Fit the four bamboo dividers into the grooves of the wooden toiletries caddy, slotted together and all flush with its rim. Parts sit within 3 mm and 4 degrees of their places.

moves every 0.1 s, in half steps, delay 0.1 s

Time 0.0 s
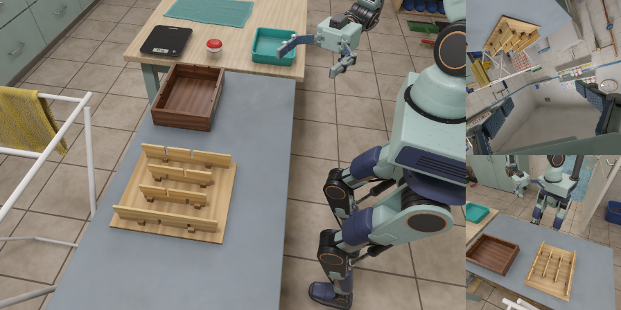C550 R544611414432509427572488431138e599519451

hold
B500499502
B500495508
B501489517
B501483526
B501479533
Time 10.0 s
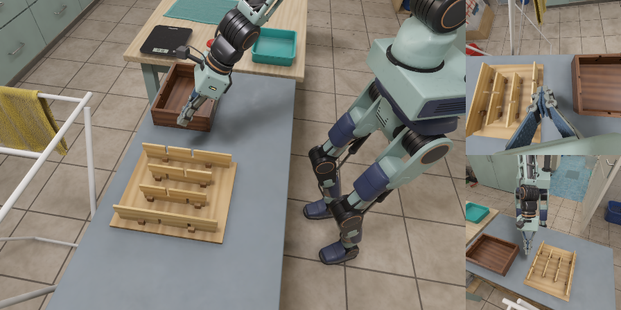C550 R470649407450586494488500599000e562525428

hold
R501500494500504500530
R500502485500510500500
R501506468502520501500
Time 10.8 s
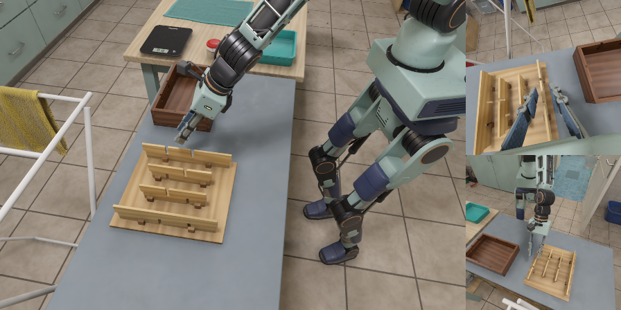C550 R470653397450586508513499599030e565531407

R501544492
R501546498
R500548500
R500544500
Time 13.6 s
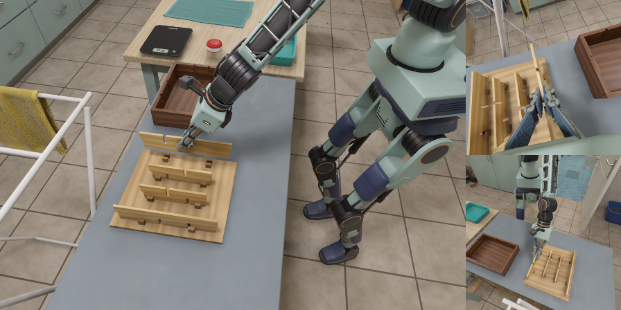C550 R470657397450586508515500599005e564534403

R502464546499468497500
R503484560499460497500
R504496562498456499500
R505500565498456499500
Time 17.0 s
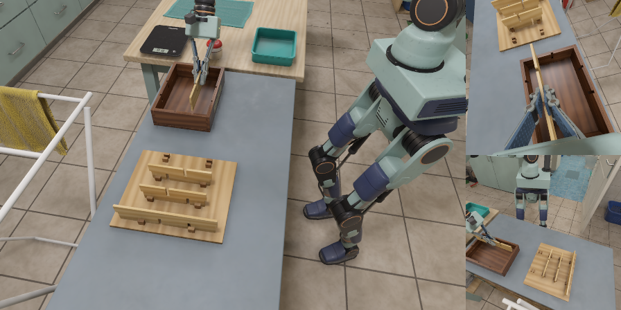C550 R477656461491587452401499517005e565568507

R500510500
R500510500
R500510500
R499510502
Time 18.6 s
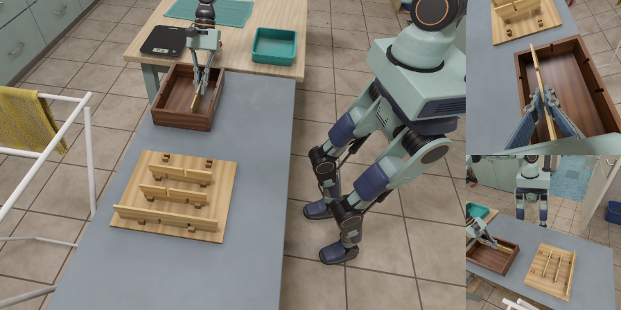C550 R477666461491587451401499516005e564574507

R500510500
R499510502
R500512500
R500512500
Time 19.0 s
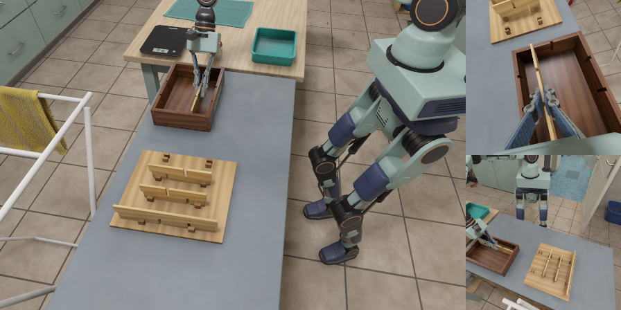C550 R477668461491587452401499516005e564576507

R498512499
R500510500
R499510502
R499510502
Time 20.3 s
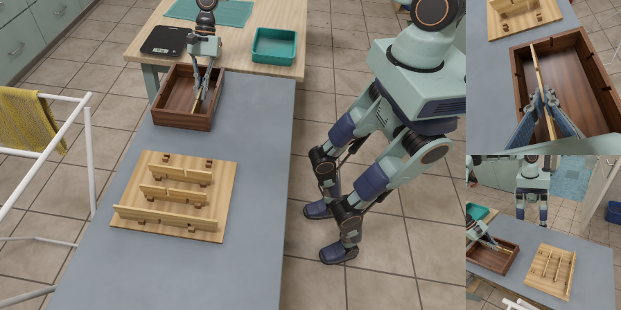C550 R477671461491587452401499516013e563577507

hold
hold
hold
R498498499
R498494499
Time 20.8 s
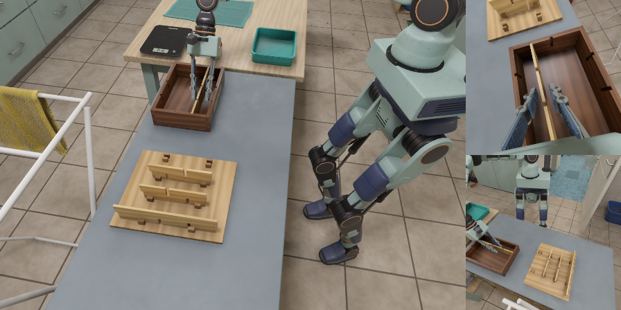C550 R477671461491587452401499516030e563577507

R500484500
R500458500
R501436498
R500430489503494499500
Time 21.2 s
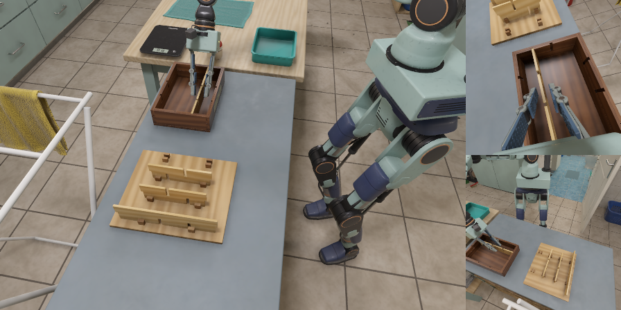C550 R477665461491587452401498516030e564575507

R496436472505484498500
R493456440511468500500
R493480414515454500500
R492496397519444502500
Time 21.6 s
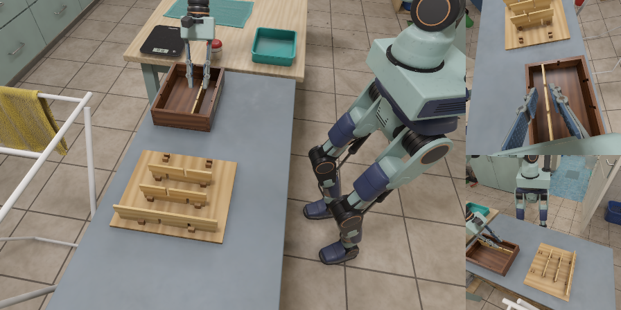C550 R476653449501591458400498494030e557566497

R491502388521438502500e432508395
R492502381521434507500e435512388
R489502382520434509500
R488502384519436512500
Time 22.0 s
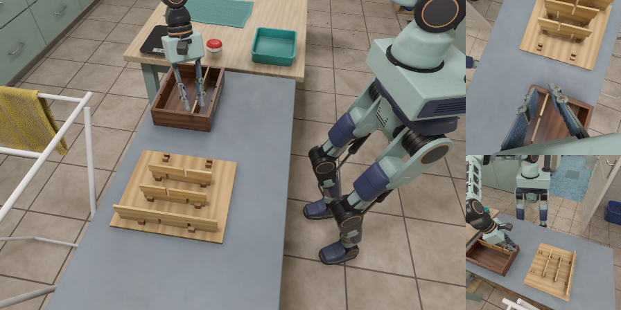C550 R473653425514596476414500448030e543568473

R488502384518436514500
R488500384516436518500
R488502384514436519500
R487502388511438520500
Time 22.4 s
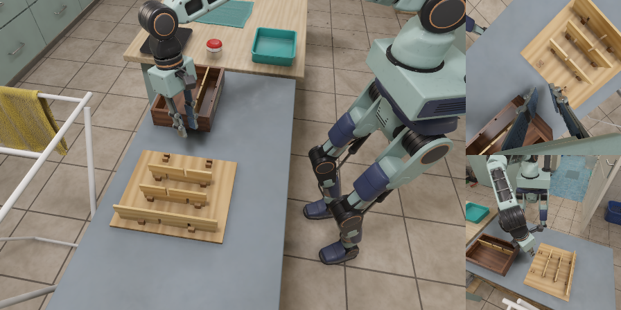C550 R471653402511599493444500417030e538569453

R488502395507442520500e499510421
R490502415504454517500
R492506442502468512500
R495514472501484507500
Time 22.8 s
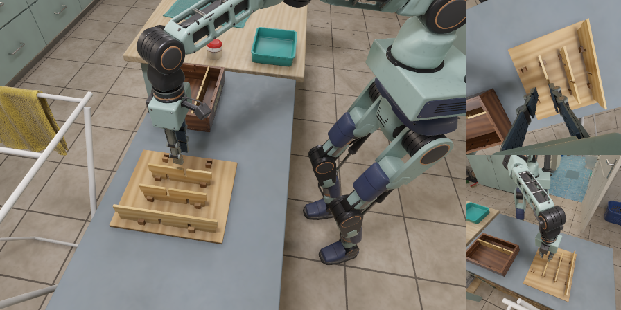C550 R468653382499600501480501402030e538571434

R499522491
R501520498
R500514500497500501500
R500508500
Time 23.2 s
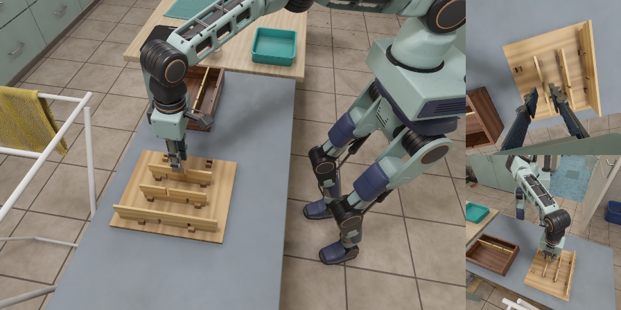C550 R468657379497600501485501401030e538573432

R500502500500500500500
hold
R500500500
R499502502
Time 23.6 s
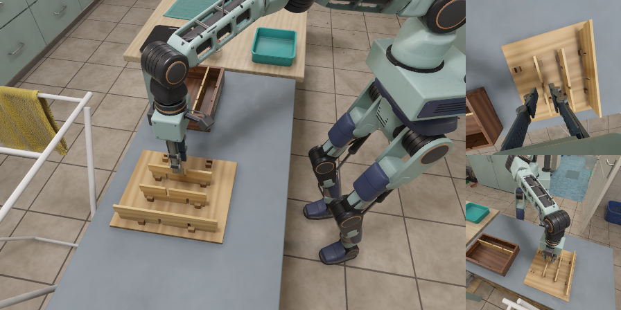C550 R468658379497600501485501401030e538573432

R498510499
R496520498
R498534499
R498542499498500499500
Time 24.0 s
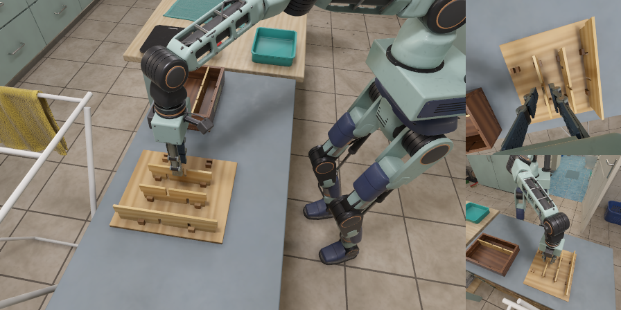C550 R468661379497600501485501401030e537574431

R500542500
R500538500500500500500
R500526500
R501514498
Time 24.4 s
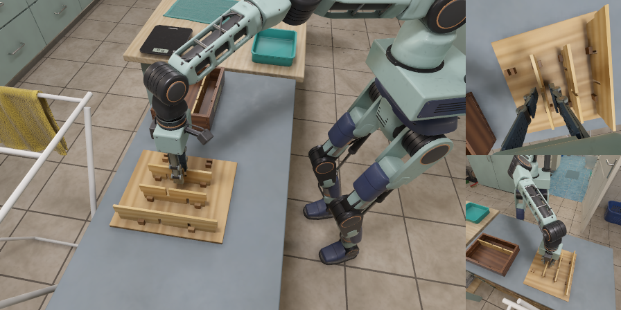C550 R467670379498600501485500401030e537580430

R500504500
hold
hold
R500498500500500500470
hold
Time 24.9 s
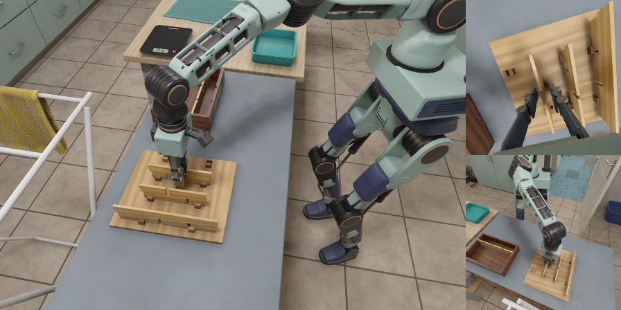C550 R467670379498600501485500401030e537580430

R500500500
hold
hold
hold
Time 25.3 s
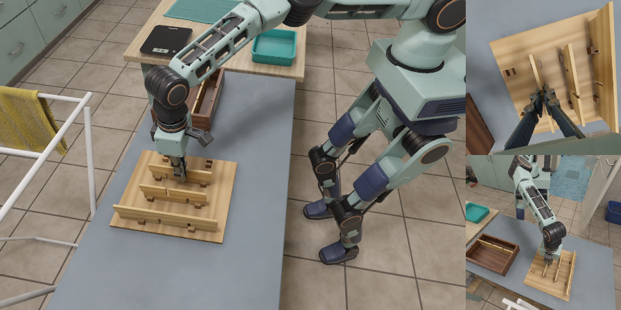C550 R467670379498600501485500401005e537580430

hold
R500494500
R500486500
R500464500
R500440500
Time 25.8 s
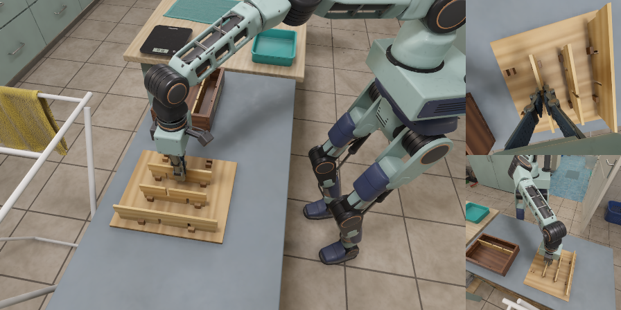C550 R467668379498600501485500401005e537578430

R499422502500502500500e502466510
R499420506501506498500
R500438522501520498500
R500462535501538498500
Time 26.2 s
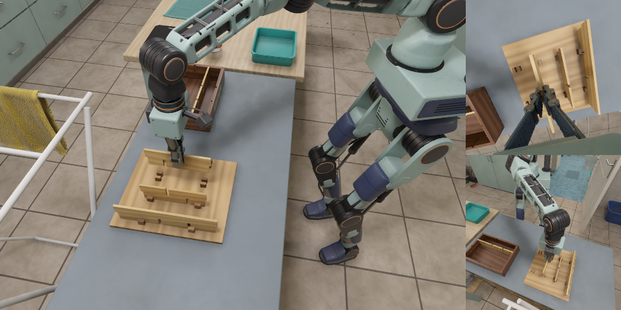C550 R467652380498600501481500402005e538570433

R500482552500554500500
R499496565500564500500
R501500570501570498500
R501500570501574498500
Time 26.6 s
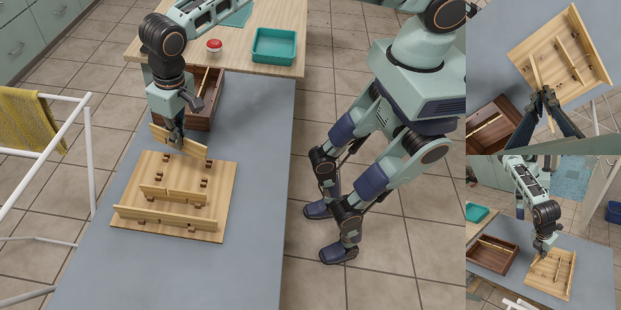C550 R468649392498600501442500418005e539564443

R501498570501574498500e509482551
R500498572501572498500
R500500572501572498500
R501500570501572498500
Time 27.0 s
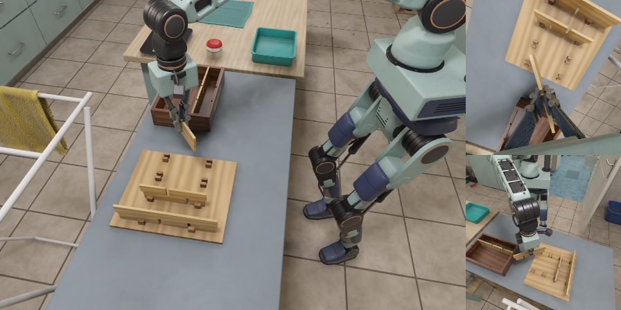C550 R468649408500600501408500461005e540560453

R501498570500572500500
R501498570500572500500
R501498570501572498500e513486536
R501500570501574498500e513488536
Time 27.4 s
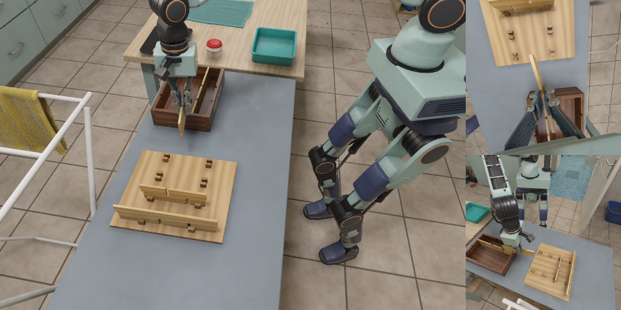C550 R468649421500600501400500508005e543556459

R501500570502574501500e515484532
R501500570502572501500
R501500570501572498500
R500500572501574498500
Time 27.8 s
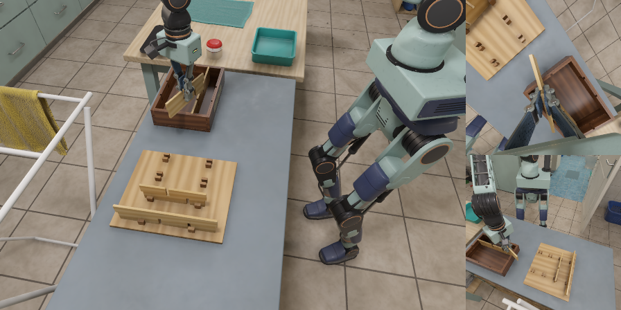C550 R469649438500600501424500564005e546552468

R500500572500572500500
R500498572502572501500
R501498570502572501500e511492524
R502500568502572501500
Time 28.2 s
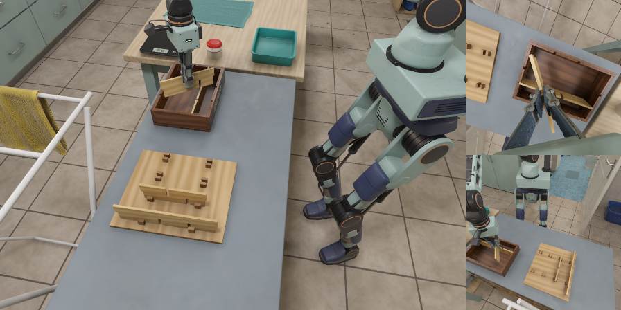C550 R469649454500600500469500595005e549550473

R500502561500562500500
R499500548500550500500
R499508532501534498500
R500520515502516496500
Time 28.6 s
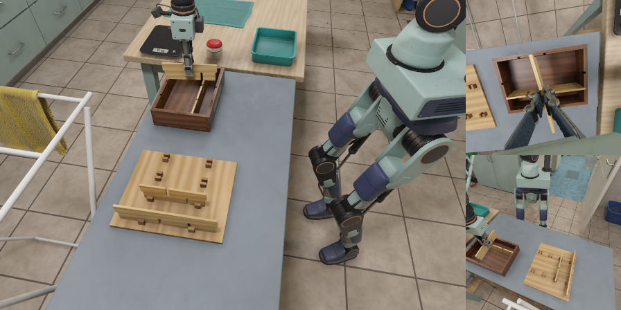C550 R469649466500600500512500599005e550550475

R500526504
R501522498501500498500
R500510500
hold
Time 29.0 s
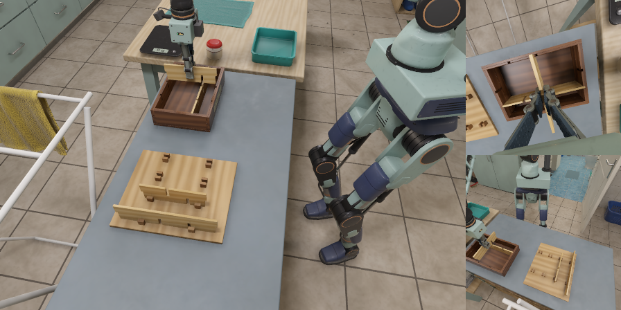C550 R469654467502600500516500599005e549553475

hold
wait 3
R499502502
R498502504
R498504506501502503500
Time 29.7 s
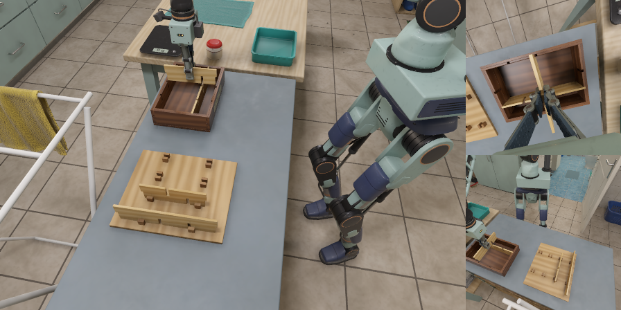C550 R469654468502600500516500599005e548553475

R500506504500502504500
R501508503
R499508502
R498510499
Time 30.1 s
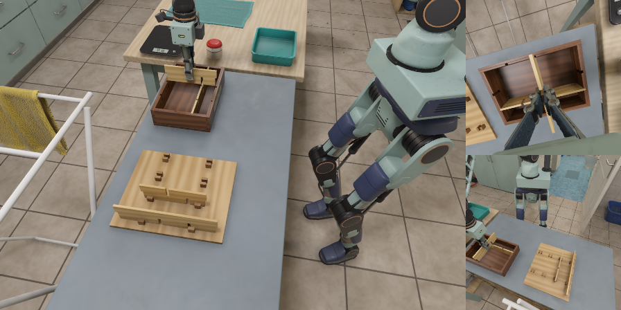C550 R469656468500600500516500599005e549553476

R501510498
R500512500
R500512500
R500510500
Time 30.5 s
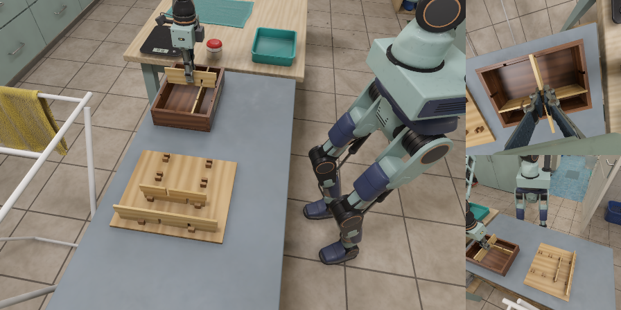C550 R469658468500600500516500599005e548554476

R500508500
R500510500
R500510500
R500510500
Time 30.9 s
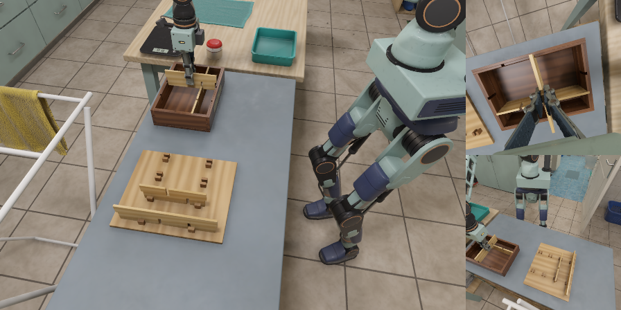C550 R469660468500600500516500599005e548555476

R500510500
R500512500
R500512500
R500510500
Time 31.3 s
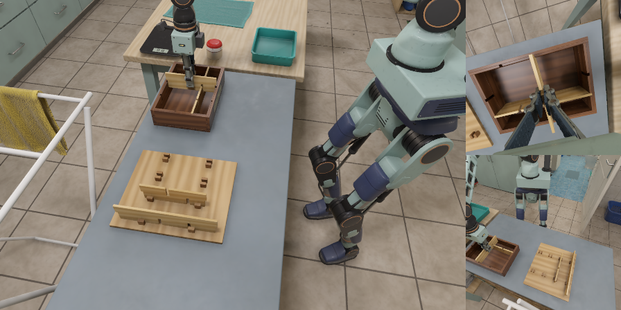C550 R469663468500600500516500599005e547556476

R500510500
R500510500
R499510502
R499510502
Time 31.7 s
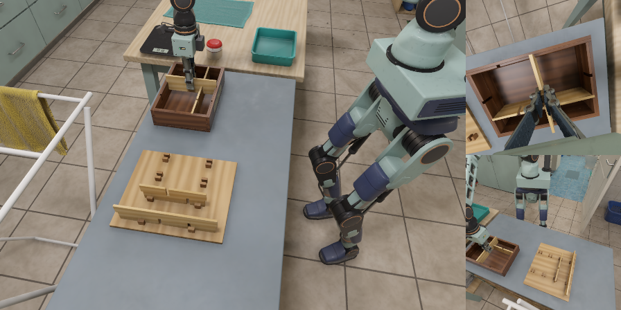C550 R469665468500600500516500599005e547558476

R499512502
R500512500
R500512500
R500510500
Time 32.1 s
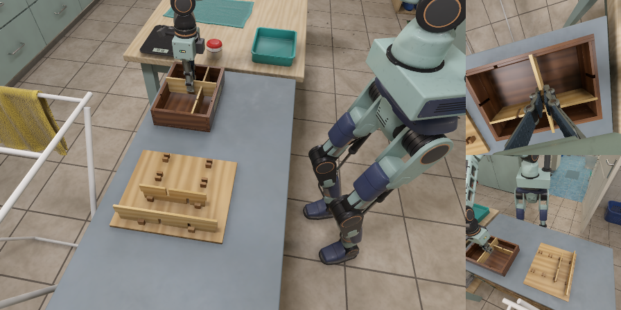C550 R468668468500600500516500599005e546559475

R499510502
R499510502
R499512502e500510504
R499512502e500510504
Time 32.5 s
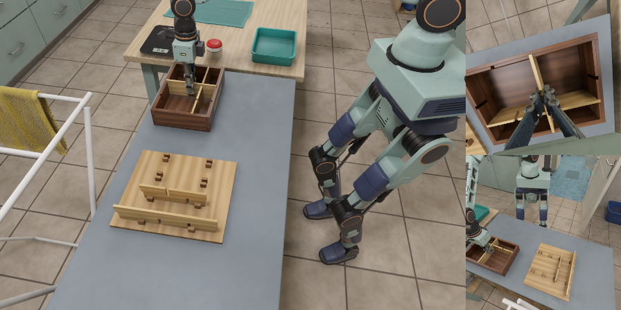C550 R468670468500600500516500599005e546561476

R499510502e499508502
Re499504502
hold
hold
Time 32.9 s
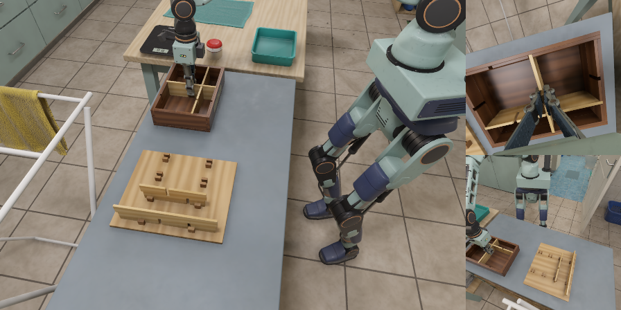C550 R468671468500600500516500599005e546562476

hold
R500500500
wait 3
R500500500500500500524
hold
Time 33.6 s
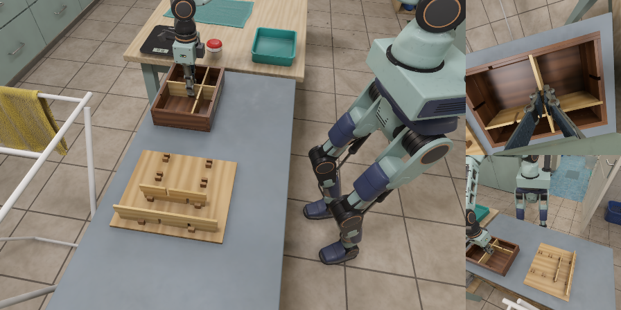C550 R468671468500600500516500599005e546562476

hold
hold
hold
hold
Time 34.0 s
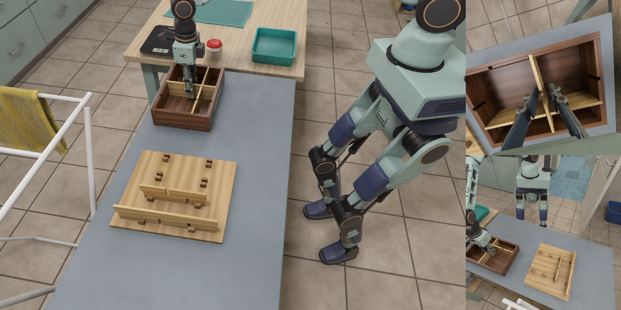C550 R468671468500600500516500599030e546562476

hold
R500496500
R499486502
R499460502
R499434497
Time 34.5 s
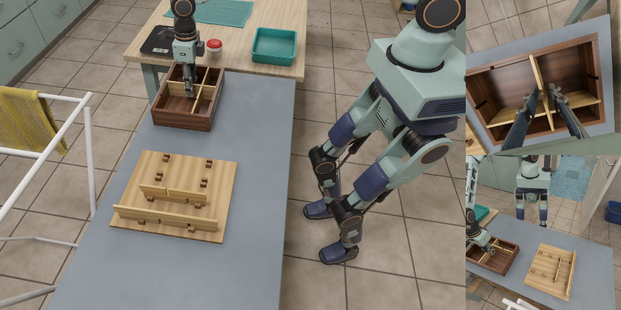C550 R468667468500600500516500599030e547559476

R498424484501500503500
R499434467500500504500
R497458436502500510500
R496480407503500512500e507460464
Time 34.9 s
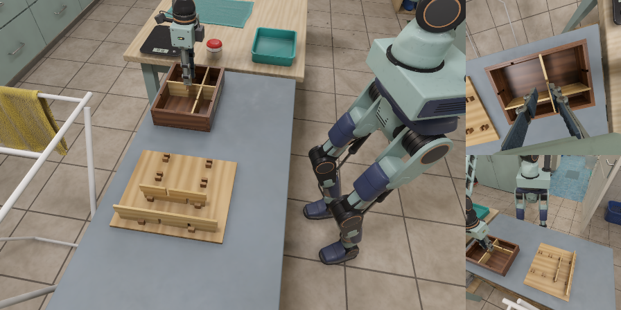C550 R468653461495600501516500599030e550548473

R496494387504500517500
R495498378503500519500
R497500375503500519500
R495500374503500519500
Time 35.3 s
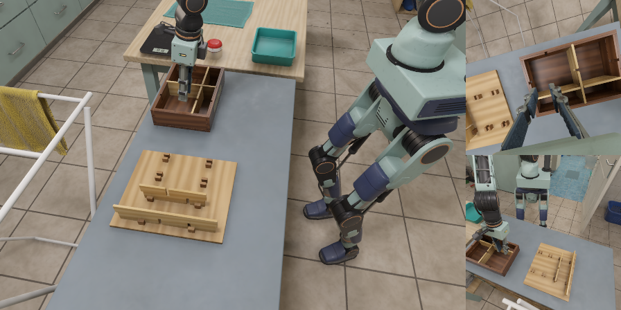C550 R467652435482598504516499599030e550541459

R493500378503500519500e498484423
R494500376503500519500e499490419
R497500375503498519500e503494412
R495500374503498519500e505498406
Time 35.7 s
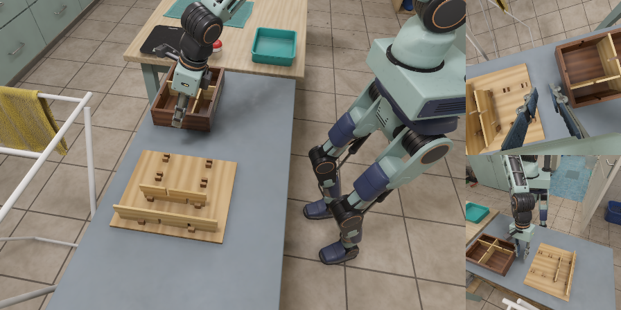C550 R466652411470595505516499599030e550539446

R496500377503500519500e506504403
R496500377502500520500e511510403
R496500377502500520500e513518403
R496500381503500519500
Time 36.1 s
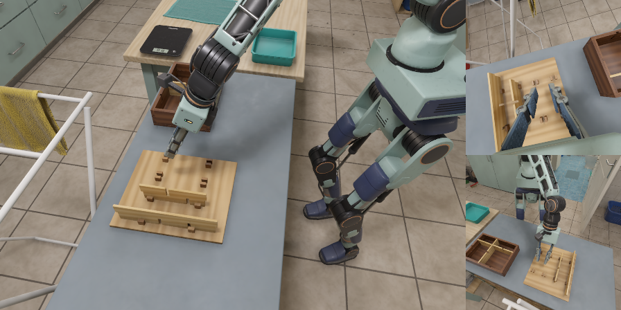C550 R465652380456589507516500599030e552541420

R496500401502500516500
R498504423501498513500
R497512455501498509500
R499522482
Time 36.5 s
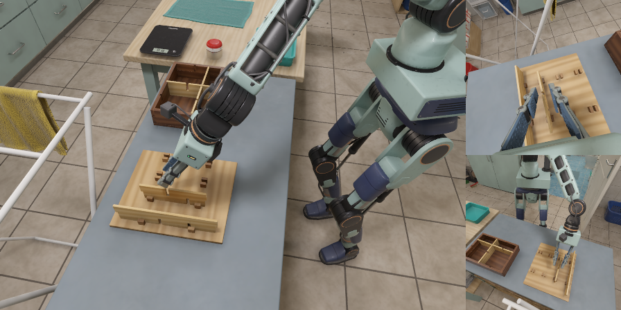C550 R464653363447585508515500599030e554546406

R499524497
R500518500500500500500
R500508500
R500502500
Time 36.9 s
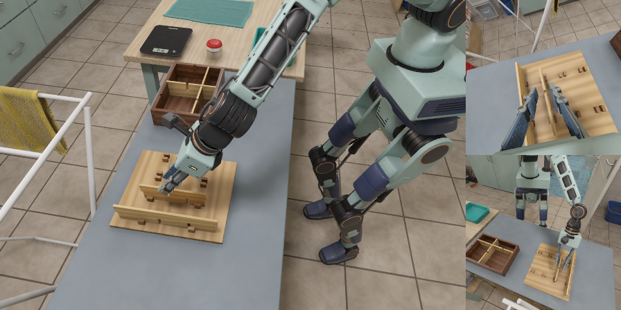C550 R464657363447585508515500599030e554549405

hold
hold
R499508502
R498518504
R498532504499500502500
